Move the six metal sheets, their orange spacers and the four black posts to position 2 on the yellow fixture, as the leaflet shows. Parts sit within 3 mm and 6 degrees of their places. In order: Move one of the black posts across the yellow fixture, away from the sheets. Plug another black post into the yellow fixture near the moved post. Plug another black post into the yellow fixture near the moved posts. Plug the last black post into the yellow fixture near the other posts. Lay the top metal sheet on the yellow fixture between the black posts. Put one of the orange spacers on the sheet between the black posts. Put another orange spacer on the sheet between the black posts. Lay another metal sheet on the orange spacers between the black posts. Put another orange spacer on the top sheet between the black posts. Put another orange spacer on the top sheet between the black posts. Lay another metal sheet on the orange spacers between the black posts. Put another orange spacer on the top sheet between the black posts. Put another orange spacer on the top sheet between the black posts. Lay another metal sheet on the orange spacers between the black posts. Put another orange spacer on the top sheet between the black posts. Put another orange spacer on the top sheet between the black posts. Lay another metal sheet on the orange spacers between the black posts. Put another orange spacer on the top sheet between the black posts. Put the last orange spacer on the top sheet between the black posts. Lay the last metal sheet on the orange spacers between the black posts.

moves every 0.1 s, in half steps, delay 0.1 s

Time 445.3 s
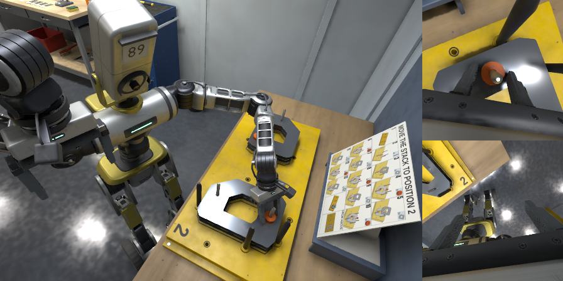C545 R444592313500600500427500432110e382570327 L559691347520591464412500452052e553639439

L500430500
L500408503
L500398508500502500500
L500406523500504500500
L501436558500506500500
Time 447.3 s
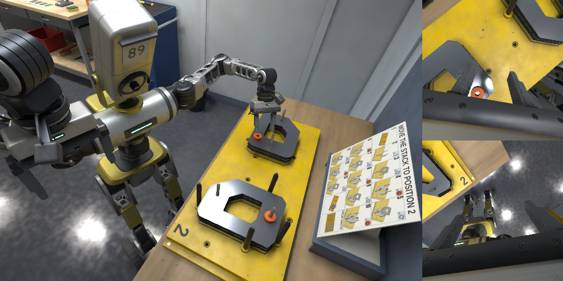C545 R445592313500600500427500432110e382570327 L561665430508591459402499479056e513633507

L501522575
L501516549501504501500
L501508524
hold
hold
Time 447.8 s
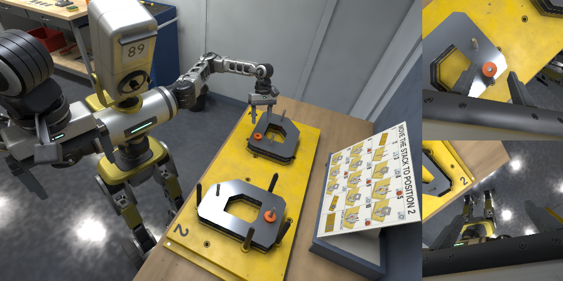C545 R444592313500600500427500432110e382570327 L561669448506591459401500485056e501635512

hold
hold
L501510499501500499500
L501526496
L501548496
L501566499
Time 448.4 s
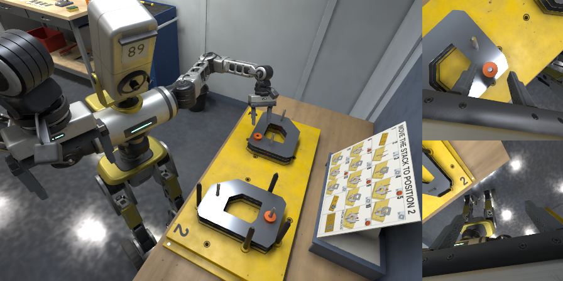C545 R444592313500600500427500432110e382570327 L561672447506591460401500485056e501635512

L500570500e492510503
L499564501
L500548500
L499530501
L500514500
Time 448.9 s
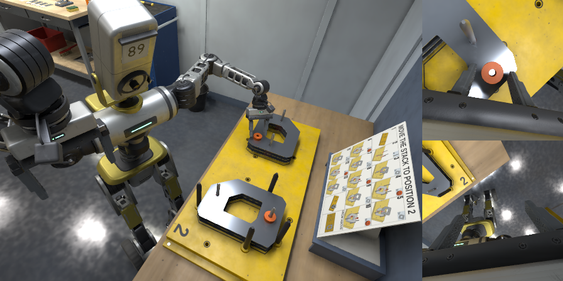C545 R444592313500600500427500432110e382570327 L562689447506591460401500485056e501635513

hold
hold
L500498500500500500470
hold
hold
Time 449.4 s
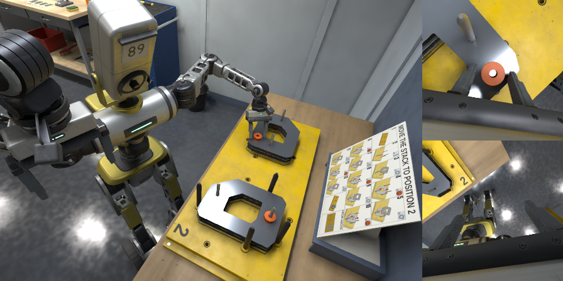C545 R444592313500600500427500432110e382570327 L562691447506591460401500485051e501635513

hold
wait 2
L500484500
L500464500
L499436496
L493414487e508500497
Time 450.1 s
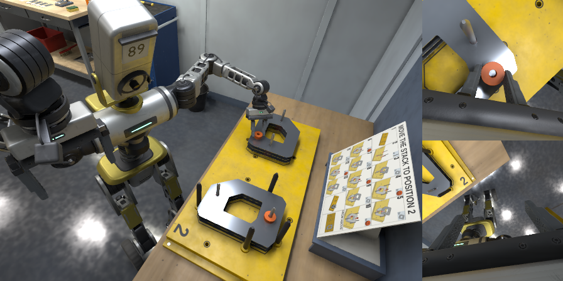C545 R444592313500600500427500432110e382570327 L562687447507591460401500485039e500635513

L480414466500504500500e517502494
L469428443500506500500e530498490
L460452424500508500500e541496484
L453472414499508501500
L452486409499508501500
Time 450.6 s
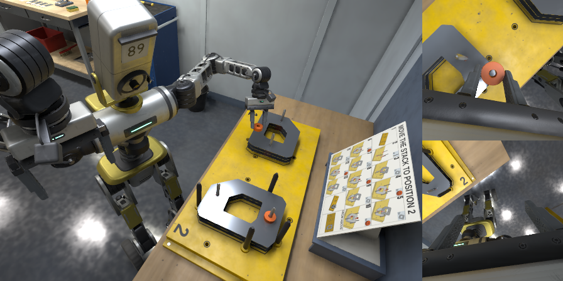C545 R444592313500600500427500432110e381570327 L555667435505591460401501489039e507634511

L449498409500510500500
L448500408500510500500
L448500408499508501500
L451500408499508501500
L449500409499510501500
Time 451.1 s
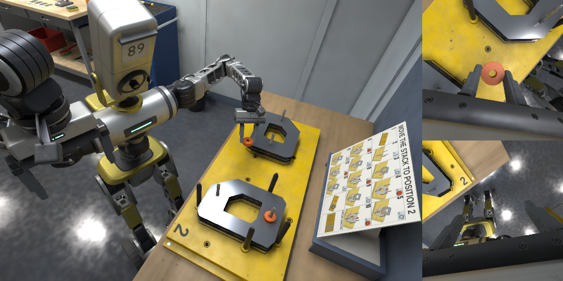C545 R444592313500600500427500432110e381569327 L541666410502592460400500497039e524631501

L448498411497510500500
L445498411499508499500
L442500414500508500500
L441502415499508501500e554492390
L441506418499508501500e544488394
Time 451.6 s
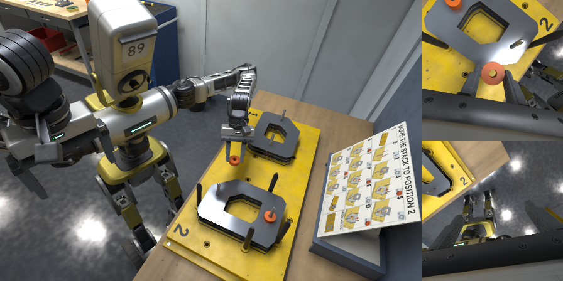C545 R444592313500600500427500432110e381569327 L526666386498592460400500505039e544630476

L443510426500508500500
L459520448500506500500
L479524473
L492516492
hold
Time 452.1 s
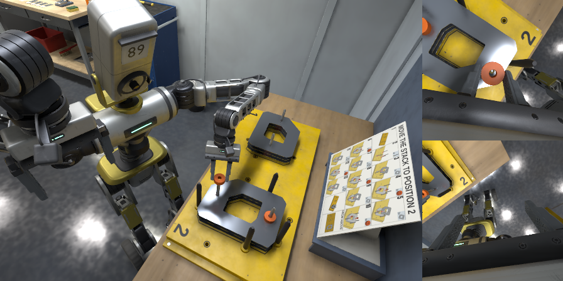C545 R444592313500600500427500432110e382570327 L514670369495592460401500511039e552629453

hold
hold
L503512500
L503524500499500499500
L501536499
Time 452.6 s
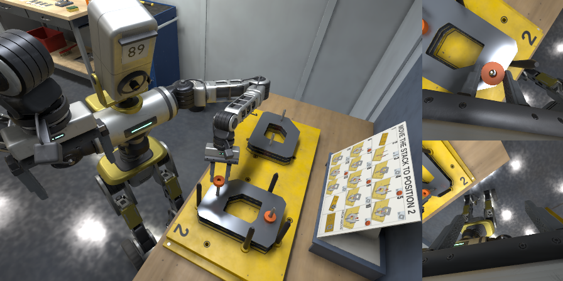C545 R444592313500600500427500432110e382570327 L514672369496591460401500511039e552629453

L500548500
L500562500
L500570500
L500556500
L500536500500500500514
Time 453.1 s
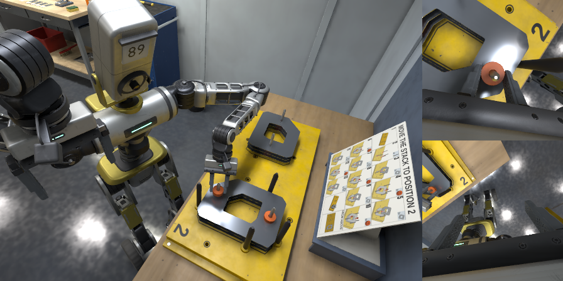C545 R444592313500600500427500432110e382570327 L514688369496591459401500511039e552636454

L501516501500500500513
hold
L499500501
hold
hold
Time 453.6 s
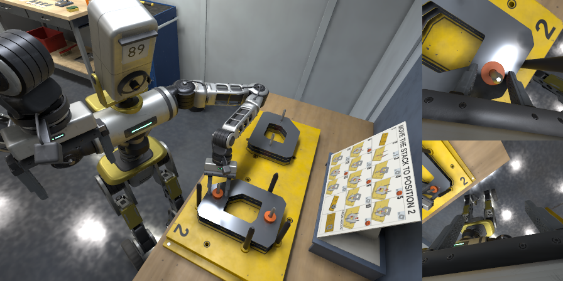C545 R444592313500600500427500432110e382570327 L514691369496591459401500511052e552638454

hold
L501482499
L501462499
L500436500e503466500
L503414503500502500505
L521416518504504499500
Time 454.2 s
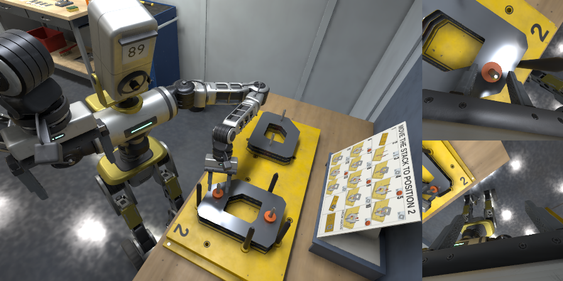C545 R445592313500600500427500432110e382570327 L514683369496591459401500511052e552634454

L542434537507504499500
L561462555508506497500
L573486568511508497500
L579498571511510497500
L579502571511510497505
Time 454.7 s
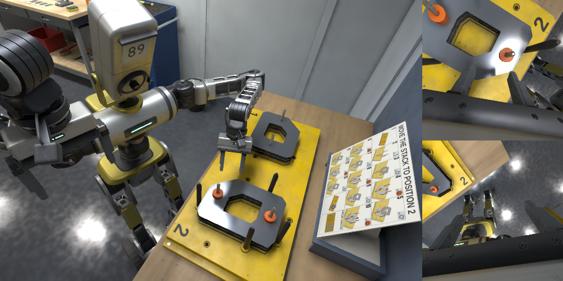C545 R444592313500600500427500432110e382570327 L527668380496594465401501516057e548629468

L579502571511510497500
L579500571513510496500
L581502569513508496500
L579502568511508494505
L578500569511510494500
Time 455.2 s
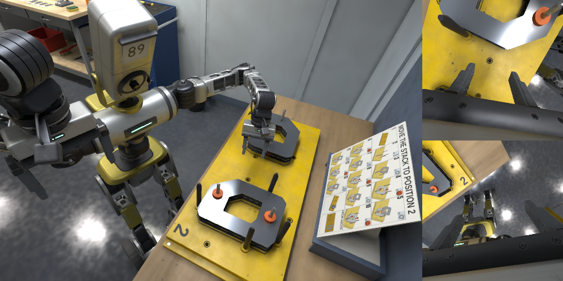C545 R444592313500600500427500432110e382570327 L549668400495597476403502525062e540630483

L579500571511510497500
L579502571511508497500
L579504571513508496504
L579504571511510494500
L581504569510510496500
